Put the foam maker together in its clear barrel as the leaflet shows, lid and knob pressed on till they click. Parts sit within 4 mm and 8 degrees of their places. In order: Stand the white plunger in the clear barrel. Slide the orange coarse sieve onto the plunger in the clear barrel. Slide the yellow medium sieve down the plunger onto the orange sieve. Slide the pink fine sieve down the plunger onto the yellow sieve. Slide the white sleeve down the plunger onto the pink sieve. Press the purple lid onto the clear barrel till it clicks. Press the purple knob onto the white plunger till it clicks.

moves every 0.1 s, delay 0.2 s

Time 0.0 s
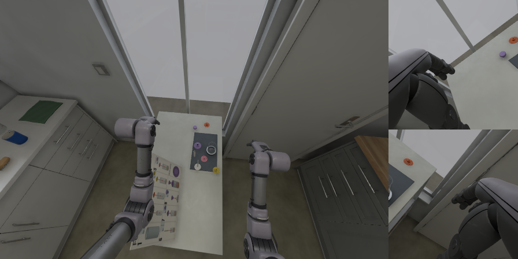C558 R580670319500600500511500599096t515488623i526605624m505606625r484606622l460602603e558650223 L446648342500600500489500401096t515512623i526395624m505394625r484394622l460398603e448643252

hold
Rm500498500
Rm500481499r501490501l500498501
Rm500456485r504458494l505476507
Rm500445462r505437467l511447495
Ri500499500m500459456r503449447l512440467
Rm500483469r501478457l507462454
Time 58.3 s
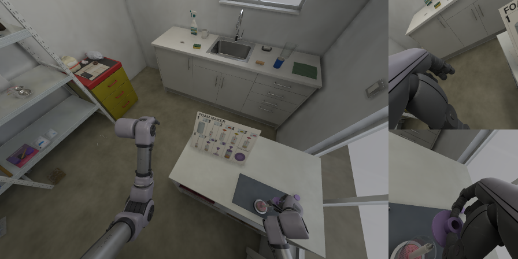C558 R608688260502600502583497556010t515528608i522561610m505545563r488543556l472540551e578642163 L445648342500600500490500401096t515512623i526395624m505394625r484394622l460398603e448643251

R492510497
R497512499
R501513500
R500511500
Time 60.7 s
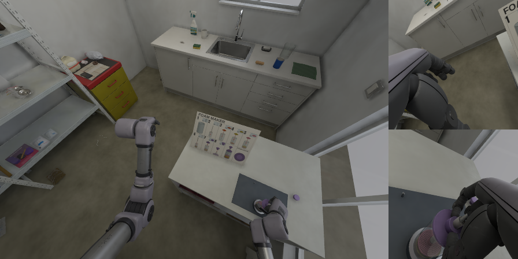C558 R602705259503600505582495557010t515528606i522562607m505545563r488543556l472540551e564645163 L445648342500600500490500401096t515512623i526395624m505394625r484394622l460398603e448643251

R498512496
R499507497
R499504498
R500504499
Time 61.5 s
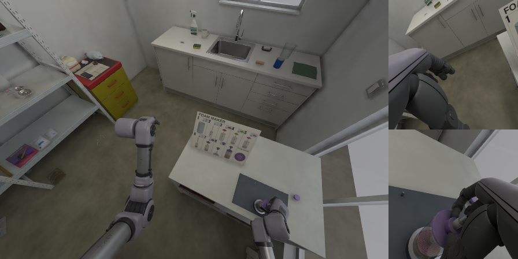C558 R603704259502600503582496556010t515528608i522561608m505545563r488543556l472540551e565645164 L445648342500600500490500401096t515512623i526395624m505394625r484394622l460398603e448643251

hold
hold
R499508498
R498512497
R497516495
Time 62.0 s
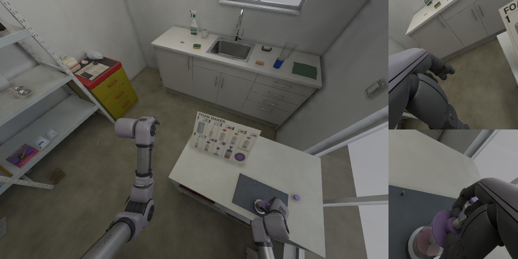C558 R602704259503600503582496557010t515528608i522561608m505545563r488543556l472540551e565645164 L445648342500600500490500401096t515512623i526395624m505394625r484394622l460398603e448643251

R496520494
R496523494
R496526493
R496526493
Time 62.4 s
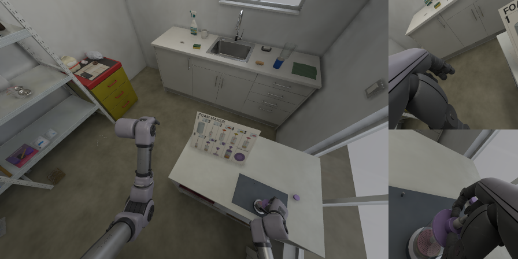C558 R602705259503600504582495557010t515528607i522562607m505545563r488543556l472540551e564645163 L445648342500600500490500401096t515512623i526395624m505394625r484394622l460398603e448643251

hold
R497520495
R498514496
R499508498
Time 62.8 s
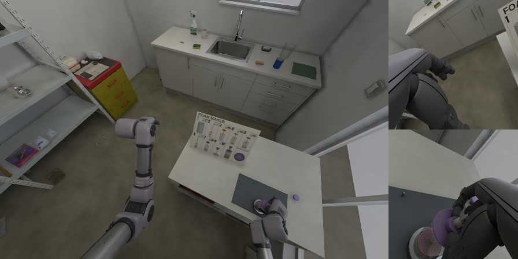C558 R602705259503600505582494557011t515528606i522562606m505545563r488543556l472540551e563645163 L445649342500600500490500401096t515512623i526395624m505394625r484394622l460398603e448643251

R500504499
R500503499
hold
hold
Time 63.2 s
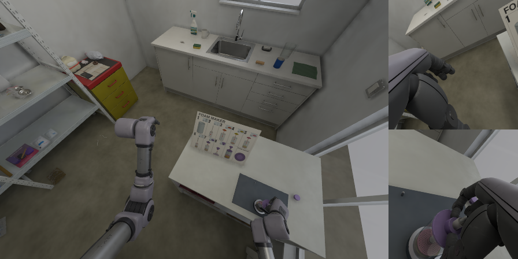C558 R603704259503600503582496557010t515527608i522561608m505545563r488543556l472540551e565645163 L445648342500600500490500401096t515512623i526395624m505394625r484394622l460398603e448643251

hold
R498508498
R498512497
R497516496
R497519495
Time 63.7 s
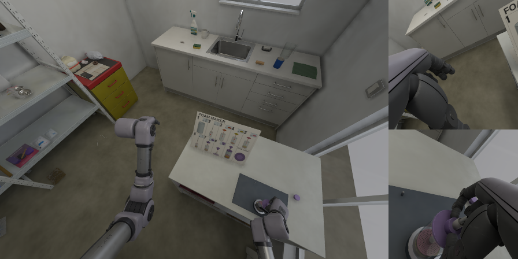C558 R602704259503600503582496557010t515527608i522561608m505545563r488543556l472540551e564645164 L445648342500600500490500401096t515512623i526395624m505394625r484394622l460398603e448643251

R496523494
R496526493
R496526493
R496525494
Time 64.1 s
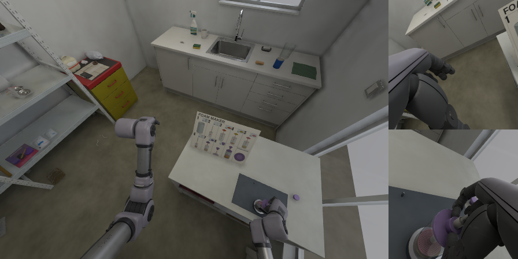C558 R602705259504600505582494557011t514528606i522562606m505545563r488543556l472540551e564645163 L445648342500600500490500401096t515512623i526395624m505394625r484394622l460398603e448643251

R497520495
R498514496
R499508498
R500503499
R500503499
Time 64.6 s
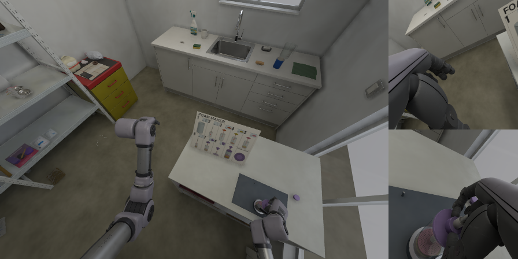C558 R602705259503600505582495557011t515528606i522562606m505545563r488543556l472540551e564645163 L445648342500600500490500401096t515512623i526395624m505394625r484394622l460398603e448643251

hold
hold
hold
hold
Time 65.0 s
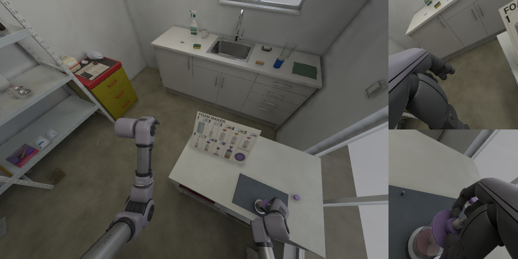C558 R603704259503600503582496557011t515527608i522561608m505545563r488543556l472540551e565645164 L445648342500600500490500401096t515512623i526395624m505394625r484394622l460398603e448643251

R499501499
R499498499
R500496499
R500495499
R500496500
